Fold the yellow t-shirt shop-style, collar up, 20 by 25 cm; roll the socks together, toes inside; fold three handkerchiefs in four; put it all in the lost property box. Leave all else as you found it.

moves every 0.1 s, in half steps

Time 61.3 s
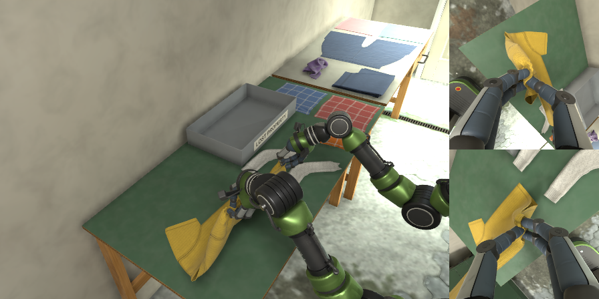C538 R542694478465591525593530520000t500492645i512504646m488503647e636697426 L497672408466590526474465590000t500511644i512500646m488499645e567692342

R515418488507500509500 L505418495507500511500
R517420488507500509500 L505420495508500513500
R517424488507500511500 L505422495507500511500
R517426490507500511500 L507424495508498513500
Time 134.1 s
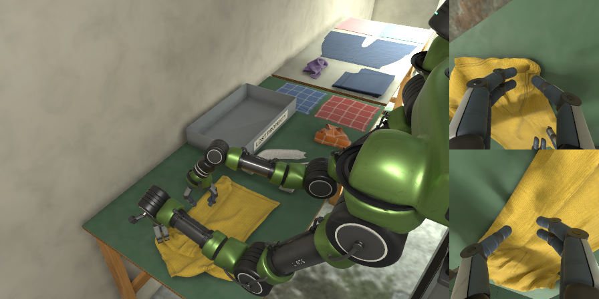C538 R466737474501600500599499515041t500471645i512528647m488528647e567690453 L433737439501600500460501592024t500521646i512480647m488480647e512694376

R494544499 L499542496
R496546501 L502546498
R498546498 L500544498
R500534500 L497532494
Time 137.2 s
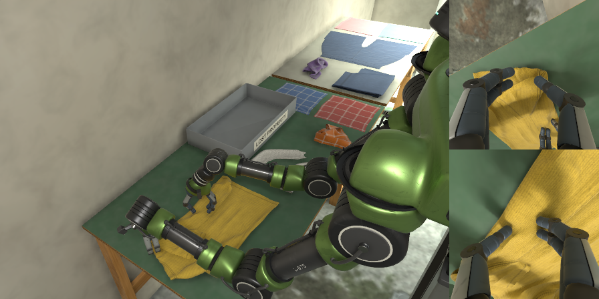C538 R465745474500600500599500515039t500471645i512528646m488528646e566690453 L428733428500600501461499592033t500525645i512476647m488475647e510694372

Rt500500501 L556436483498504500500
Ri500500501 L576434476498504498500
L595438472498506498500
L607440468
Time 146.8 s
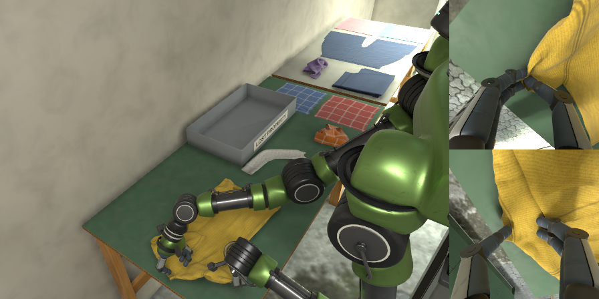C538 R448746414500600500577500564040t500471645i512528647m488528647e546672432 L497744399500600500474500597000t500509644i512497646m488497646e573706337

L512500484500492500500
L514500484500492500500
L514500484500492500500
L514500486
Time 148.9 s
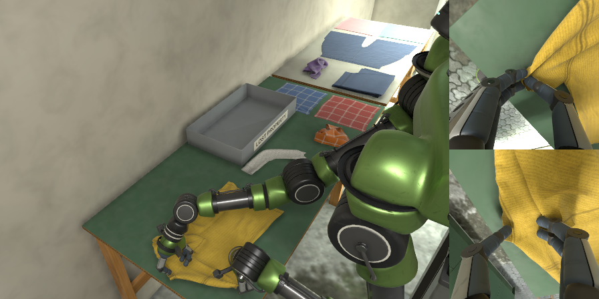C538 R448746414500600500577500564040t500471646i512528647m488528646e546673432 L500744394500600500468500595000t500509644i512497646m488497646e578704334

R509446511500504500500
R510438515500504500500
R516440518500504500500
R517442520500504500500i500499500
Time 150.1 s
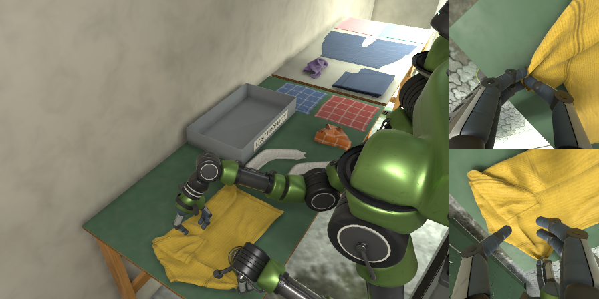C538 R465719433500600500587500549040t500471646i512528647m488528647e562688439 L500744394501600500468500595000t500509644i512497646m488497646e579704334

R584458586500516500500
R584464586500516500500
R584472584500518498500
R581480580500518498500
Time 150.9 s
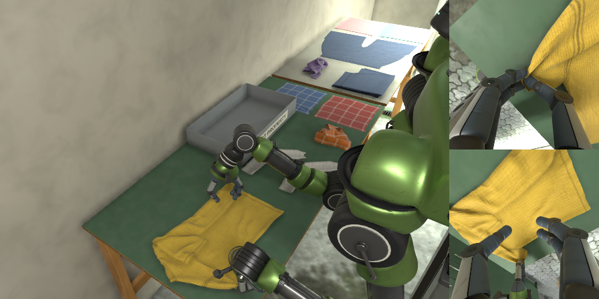C538 R491712459500600500595500532040t500471646i512528647m488528647e580699447 L500744395501600500468500595000t500509644i512497646m488497646e579704334

R577498567500516500500
R579500566502516498500
R581500564500516498500
R581498564500516498500
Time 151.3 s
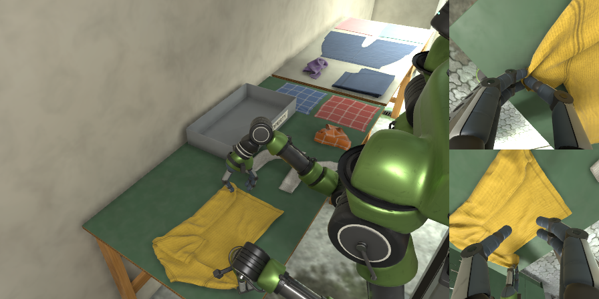C538 R504712470500600500597500523040t500471646i512528647m488528647e588702448 L501744395501600500468500595000t500509644i512497646m488497646e579704334

R583498562500516500500
R578498558502516500500
R558500541
hold
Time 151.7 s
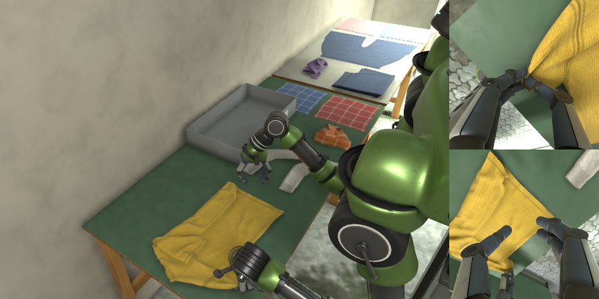C538 R515712478499600500599500516040t500471646i512528647m488528647e596705449 L501744395500600500468500595000t500509644i512497646m488497646e578704334

R511500507
hold
hold
hold
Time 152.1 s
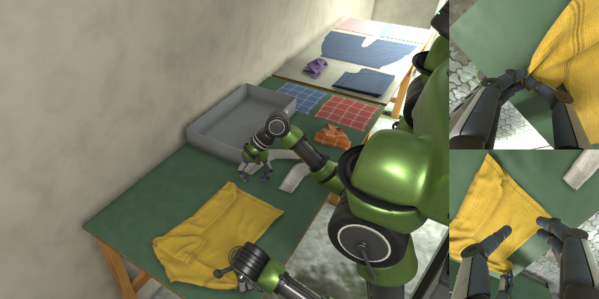C538 R515712479500600500599500515040t500471646i512528647m488528647e597705449 L500744395501600500468500595000t500509644i512497646m488497646e578704334

R521516489500508500500t500505500i500495500m500494500
R540536479500514500500
R553552471500520500500t500506500i500495500m500494500
R557556470500522500500t500504499i500497499m500497499
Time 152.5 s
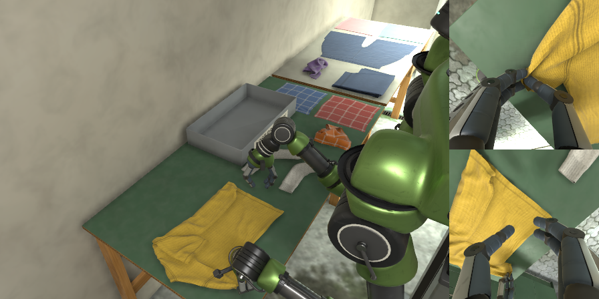C538 R521718476500600500600500508030t500476646i512523647m488523647e603707446 L501744395500600500468500595000t500509644i512497646m488497646e578704334

R553554471500524500500t500511497i500492498m500491498
R547556474500524500500t500503499i500497499m500496499
R542554478500524500500t500507498i500494499m500493498
R536554481500524500500t500496502i500502502m500503501
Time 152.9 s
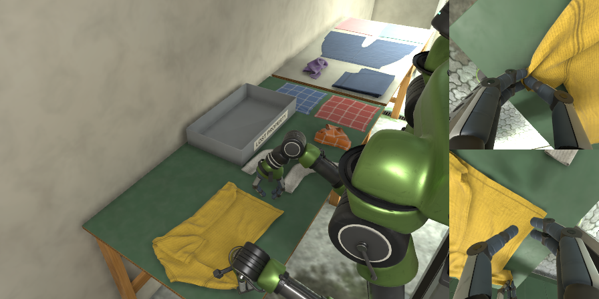C538 R528727472500600500600500494017t500483644i512518645m488516645e615708439 L501744395501600500468500595000t500509644i512497646m488497646e578704334

R528552486500524500500i500503501
R521552489500522500500
R515552492500518500500
R509550495t500499500
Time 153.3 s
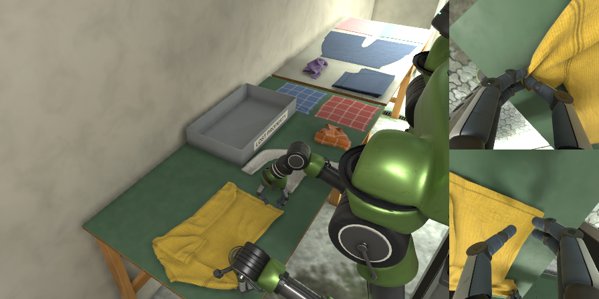C538 R531736470500600500598500483025t500478646i512521646m488520647e623709436 L501744395500600500468500595000t500509644i512497646m488497646e578704334

R508548497500506500500
R506548497500504500500
R506546497500504500500
R504544498500504502500
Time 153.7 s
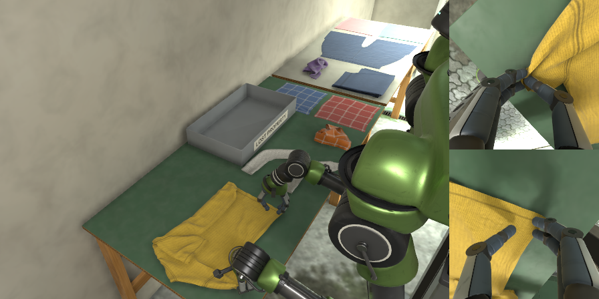C538 R532743470501600500598499480026t500478646i512521646m488520647e626708435 L501744395500600500468500595000t500509644i512497646m488497646e578704334

R502530500
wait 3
Rm500501500
Ri500500501
R500504500t500505500i500496500m500495500
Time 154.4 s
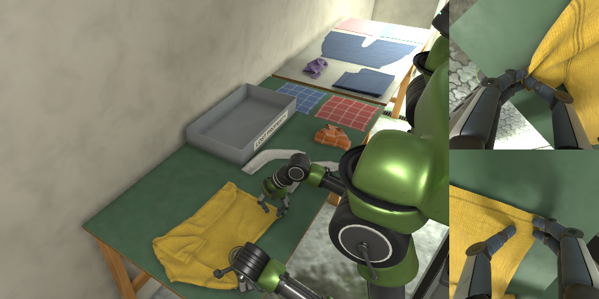C538 R532746470500600500598500479026t500478645i512521646m488521646e628708434 L501744395500600500468500595000t500508644i512497646m488497646e578704334

R496504501
R492504501t500505500i500495500
R490504501t500505500i500496500m500495500
R490504501t500505500i500496500m500495500
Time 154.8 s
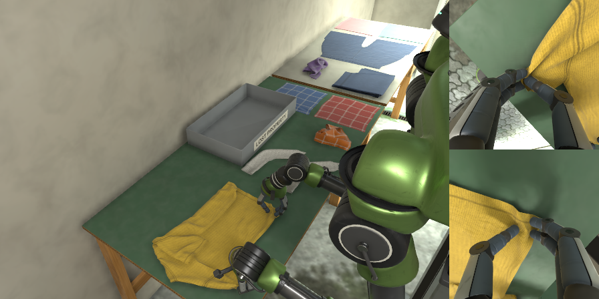C538 R531746470500600500598500479015t500484645i512517646m488516646e627708435 L501744395500600500468500595000t500508644i512497646m488497646e578704334

R488504502t500504500i500496500
R490504501t500504500i500496500m500496500
R490504501t500504500m500496500
Rt500503501i500497501m500496501
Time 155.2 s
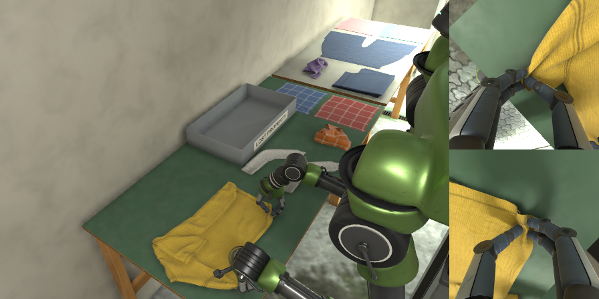C538 R529746470500600500598500479005t500490645i512513646m488511646e625708435 L501744395500600500468500595000t500508644i512497646m488497646e578704334

Rt500503501i500497501m500496501
Rt500504501i500496501m500496501
R500504500t500505500i500495500m500494500
Rt500506500i500494500m500493500
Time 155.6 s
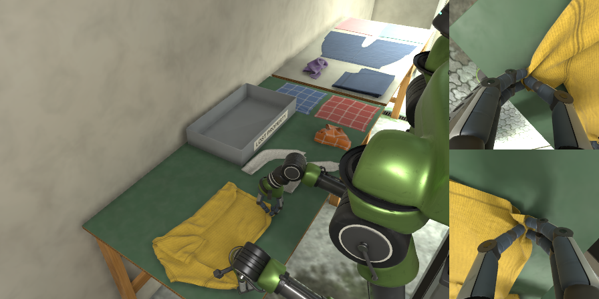C538 R529746470499600500598501479000t500493646i512510647m488509648e624708436 L501744395500600500468500595000t500508644i512497646m488497646e578704334

Rt500501499i500494499m500498499
Ri500493499
Ri500493499
Rt500503499i500498499m500497499
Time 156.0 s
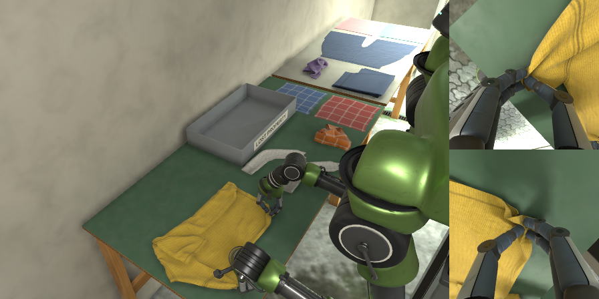C538 R529746470499600500598501479000t500492646i512506647m488508647e624709436 L501744395500600500468500595000t500508644i512497646m488497646e578704334

Rt500514493i500491495m500488495
Rt500524486i500483490m500480490
Rt500531480i500476487m500474486
hold
hold
Rm500476487
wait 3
R502500502500498498500 L498490502
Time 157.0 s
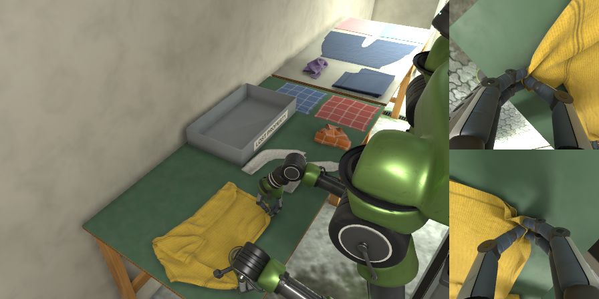C538 R529746470499600500598501479000t500493645i512506646m488507647e624709436 L501744395500600500468500595000t500508644i512497646m488497646e578704334

R502496502 L495480507
R502492502500496500500 L487472512
R500490502500494500500 L484470514
R500486502500492500500 L480472517
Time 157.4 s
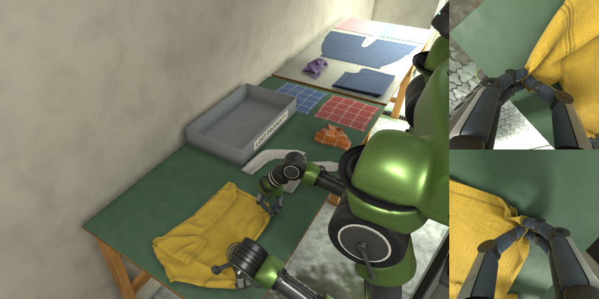C538 R529745471500600500598500481000t500494645i512506646m488506647e624709436 L499741396500600500467500595000t500508644i512497646m488497646e576705335

R500486502 L476472519
R499486504498494496500 L469470524500500498500
R497488506495494493500 L463468529498500496500
R493488509491494489500 L456468536495500493500
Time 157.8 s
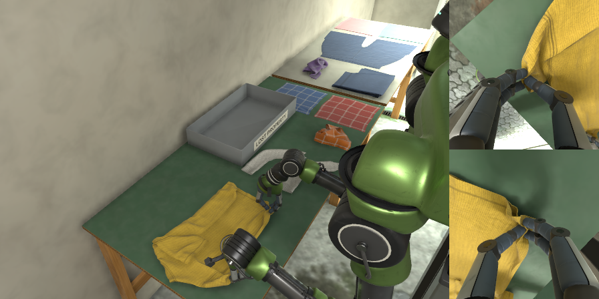C538 R528743471502600499599498485000t500494645i512506646m488506646e622709437 L494736400501600499468501595000t500508644i512497646m488497646e568707340

R491488509490494487500 L449468541493500493500
R489486511490494487500 L443472544493500491500
R487488512490494487500 L441478544495500493500
R487490512490494485500 L441488544495500491500
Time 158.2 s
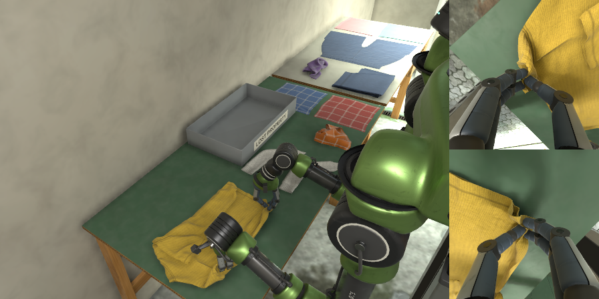C538 R527741473509599494599490488000t500494645i512506646m488506646e615708440 L486732407506600495468506594000t500508644i512497646m488497646e554709349

R485492512488494485500 L441494546493500489500
R485492512488496483500 L441498546490500487500
R484494514486496484500 L439498546490500487500
R484496514488496483500 L443500544490500487500
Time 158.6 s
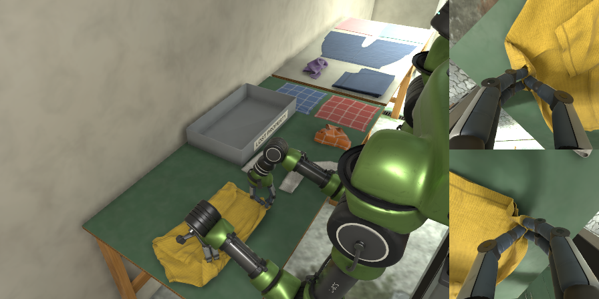C538 R524740475518598487598481492000t500494645i512506646m488506646e606707444 L476731414513599491468513594000t500508644i512497646m488497646e540707358

R484496514488496483500 L447500541493500489500
R485498512488496485500 L452504536493500489500
R487498510488496487500 L458506534493500491500
R489500509491496489500 L461510529493500491500
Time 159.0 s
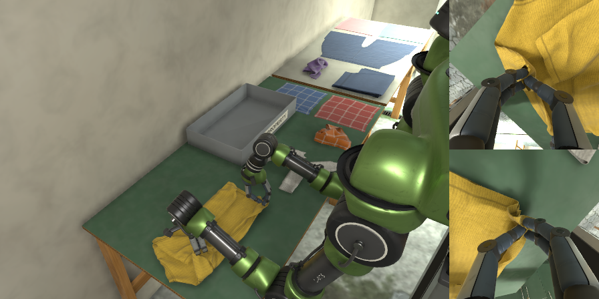C538 R522740477527594481596472496000t500494645i512506646m488506646e598705449 L468732421520597486470520593000t500508644i512497646m488497646e529703366

R489500509491498489500 L465512527495500493500
R489500509491498489500 L469516524495500493500
R489502507491498489500 L471520524495500493500
R491504507491496489500 L475522521495500493500
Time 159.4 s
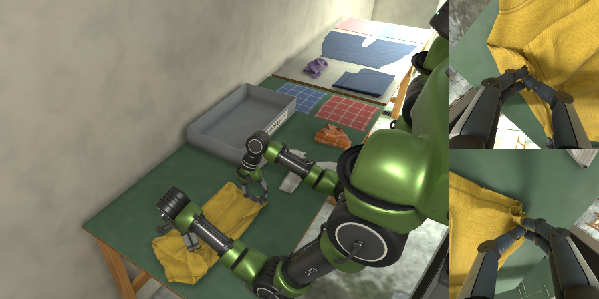C538 R520740479533591476594466499000t500494645i512506646m488506646e593703452 L462734425524595482471525592000t500508644i512497646m488497646e522700371

R493504507491496489500 L478522517495500493500
R497504504 L487516510
hold
hold
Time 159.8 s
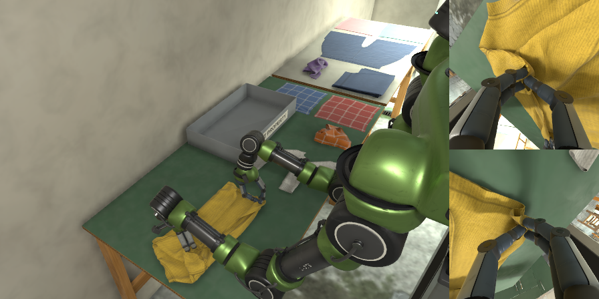C538 R519741480538589473592461502000t500494645i512506646m488506646e589702454 L459738427528594480472528592000t500508644i512497646m488497646e519698374

hold
hold
hold
L500500500
hold
